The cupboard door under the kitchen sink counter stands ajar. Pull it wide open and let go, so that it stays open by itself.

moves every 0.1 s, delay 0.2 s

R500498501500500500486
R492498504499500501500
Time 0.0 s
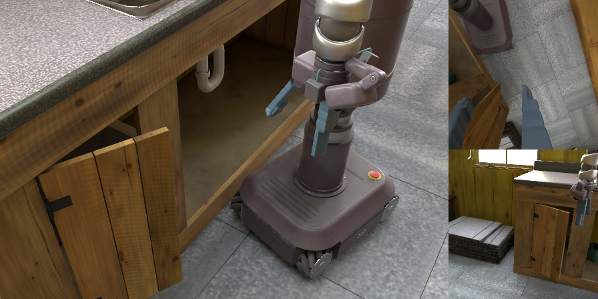C541 R547657430500600500565500424116e555527459

R481497509498501502475
R469495514498502503500
R459494518497503504484
R455494520497503504500
R454494520497503505483
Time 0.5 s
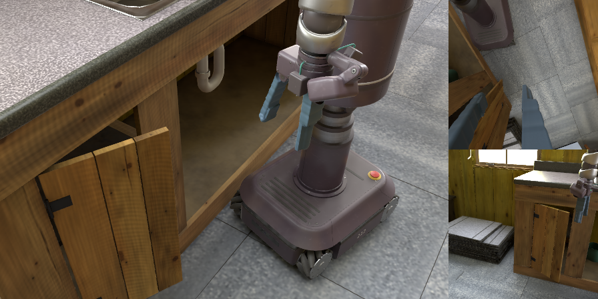C541 R536656434496600497563500423086e550526462

R453495518497503506500
R453497519497503506482
R453498520498503505500
R453499520498503505500
R453500519497503506500
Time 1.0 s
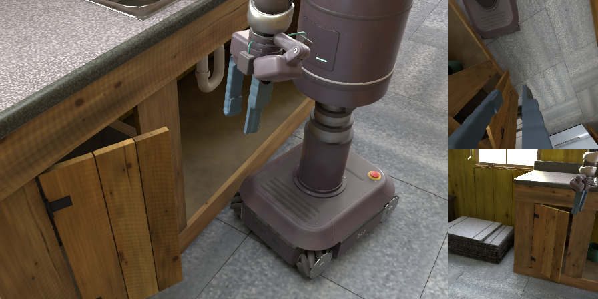C541 R511655445489599492559500419047e535524473

R454502519497503506500
R454504518497503506500
R452506517497503506500
R456508516497503506500
R459510514497503506500
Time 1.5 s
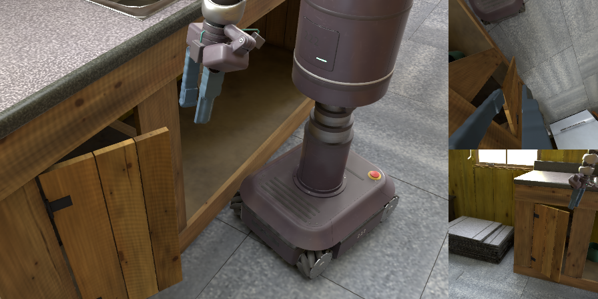C541 R485656454480597487555500416047e520526483

R466510510498503505500
R475510506498502504500
R485507503
R494501501
hold
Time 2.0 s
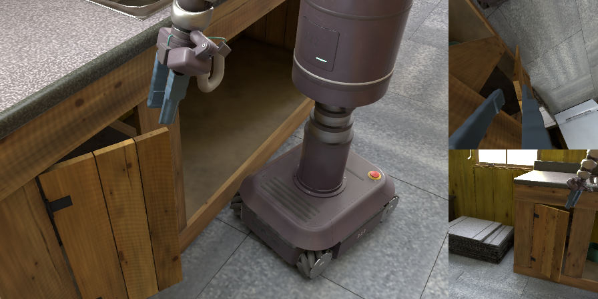C541 R466663460473595484551499414047e508534489

hold
hold
hold
hold
R500497500
hold
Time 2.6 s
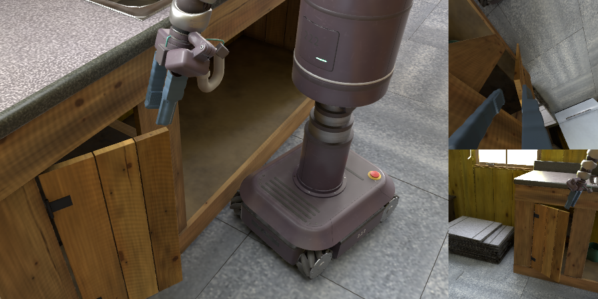C541 R465663460472595483551500414047e507535489

R501497500
hold
hold
R498511498502500496500
R495523496505501492500
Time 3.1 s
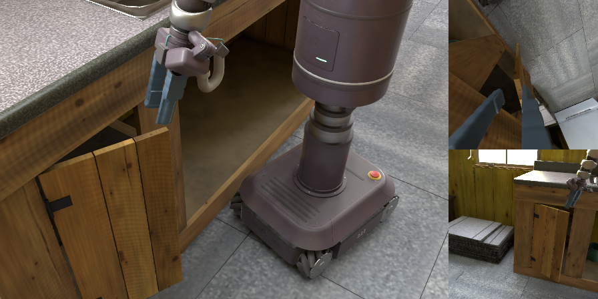C541 R465662460472595483551500414047e508534489

R495532497506501490500
R497533498506500490492
R499528501506500492500
R500519501504500495460
R501510501502500497460
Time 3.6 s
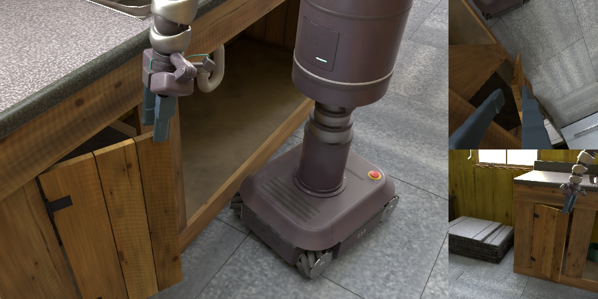C541 R463673458484598490550499414047e497548486

R500502500
hold
R501499500500500500500
hold
R501499500
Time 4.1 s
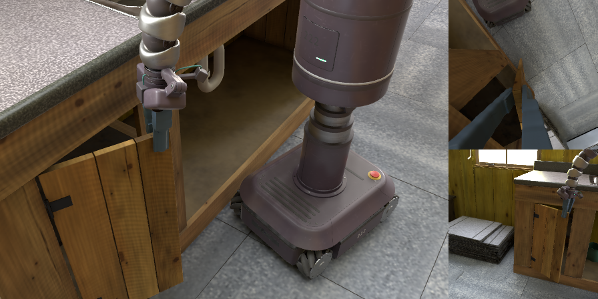C541 R463681458492600496550500413017e495554484

hold
hold
R502499498500500500500
R505499493500502500500
R508499487500505500500
R510499482500507500500
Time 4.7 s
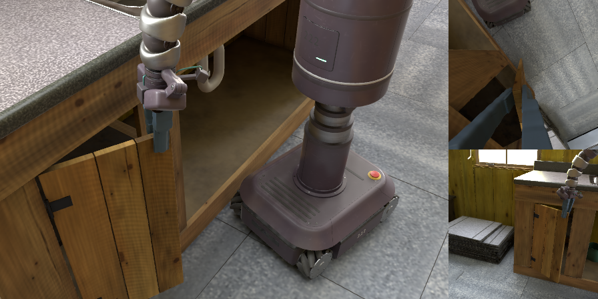C541 R463681458492600496549500413017e495554483

R511499478500509500500
R511499475500510500500
R511499473500511500500
R510499471500512500500
R509499471499511500500
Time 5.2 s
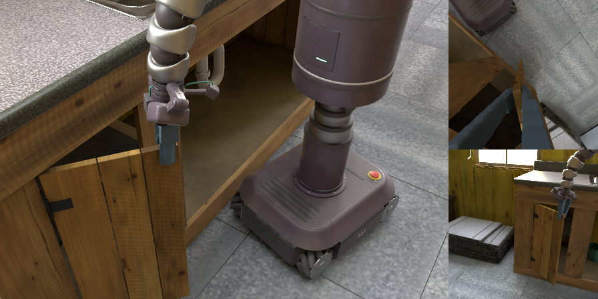C541 R468681447492600497533500406017e501556474

R507499471500511500500
R506499471500511501500
R505499471500511501500
R503499470500511501510
R502499470500511501503
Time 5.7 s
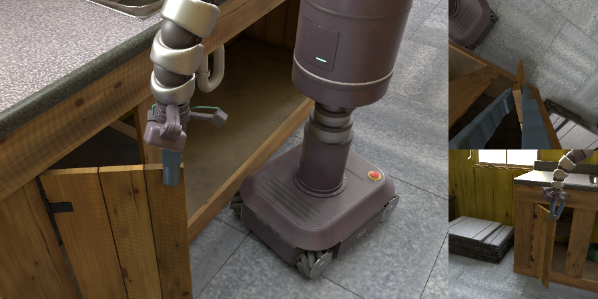C541 R472681430492600500507500400017e507561462

R500499470498511501505
R497498468494512501500
R494497468492511502507
R493496469491511502500
R492495468490512503503
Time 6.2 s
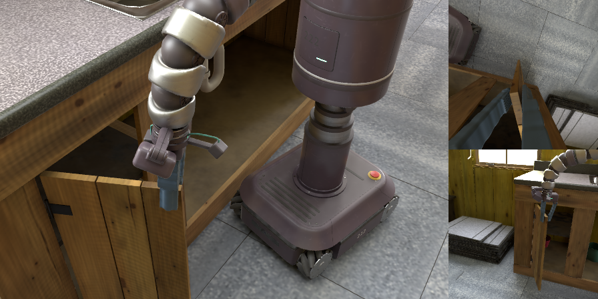C541 R472681414491600499486497401025e512571452

R490496469490511504500
R489496469489511504504
R487495471488511505500
R485493470487511507504
R483492471487512507500
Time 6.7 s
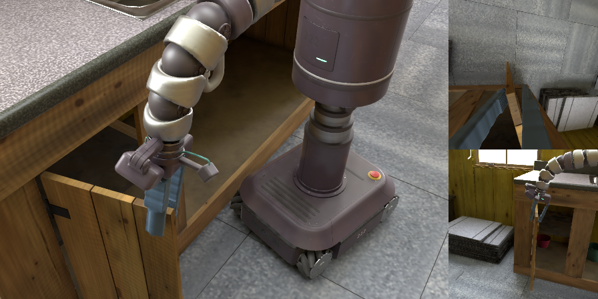C541 R466680395484597483463478410037e514578449

R481492473486512508503
R480491475486511510500
R481491477487511511500
R481491480487510511500
R483491484489509511500
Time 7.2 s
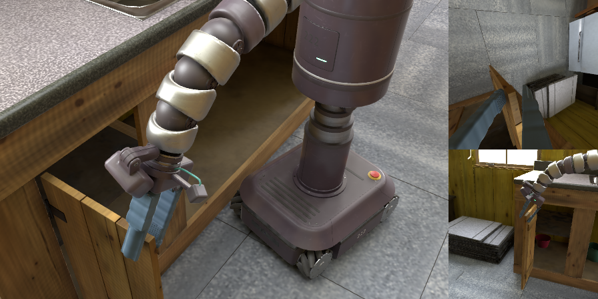C541 R457676379466588466450452427044e519582447

R485491487490508510500
R490493491492505508503
R492496496495504506500
R495495497497503504500
R498497499498501503500
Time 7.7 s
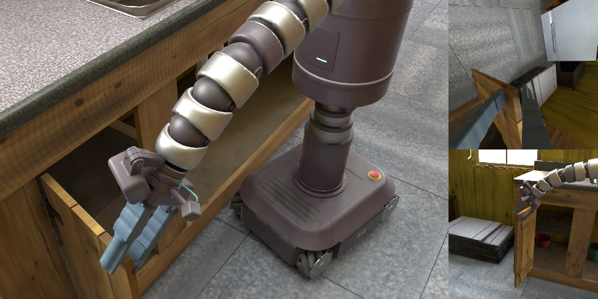C541 R449673371448574458450433444047e528592445

hold
hold
hold
hold
hold
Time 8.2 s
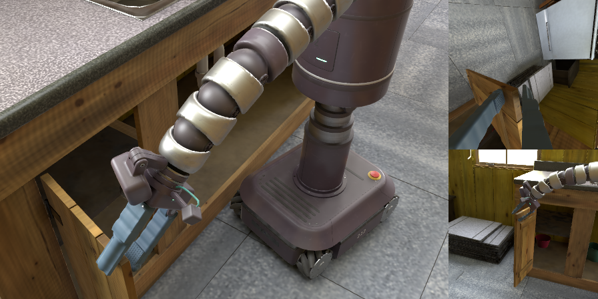C541 R449673370445572457451431447047e530595445

R502493497500500500505e500498498
R505486492500500500518e499491494
R511476485e501482490
R515467480500500500517e502474488
R521460477
R524462481
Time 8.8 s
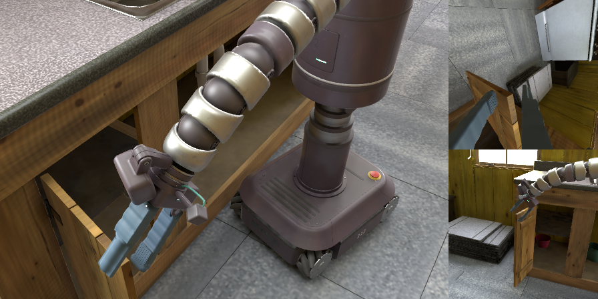C541 R452666365445571457452431447069e531591442

R526463484
R523467490
R518476494
R512485498
R506492500
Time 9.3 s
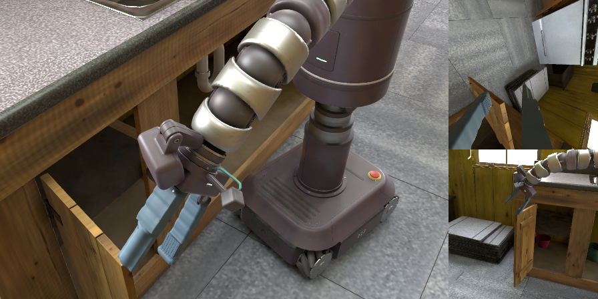C541 R465648356445572457451431447080e540577437

hold
hold
hold
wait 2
R501497502
R500497503
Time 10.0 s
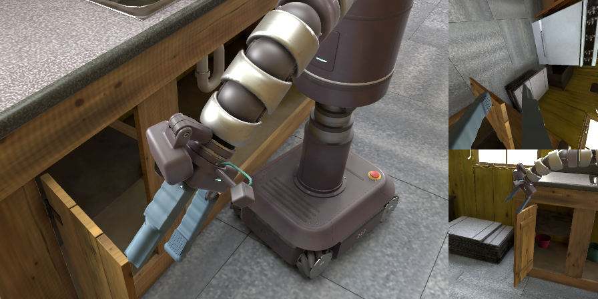C541 R467645355445572457451431447080e542574437

R500497502
hold
hold
hold
hold
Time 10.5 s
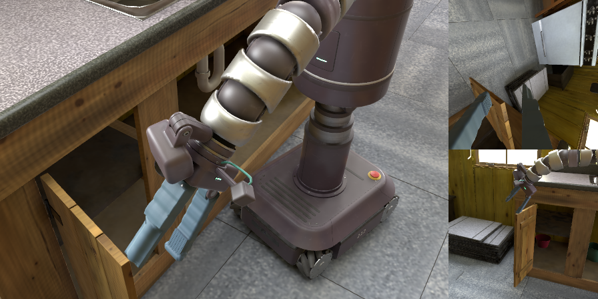C541 R467645355445572457451431447080e543573437

hold
hold
hold
hold
hold
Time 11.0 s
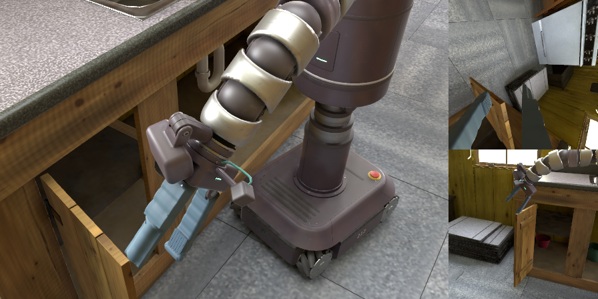C541 R467645355445572457451431447080e543573437

done
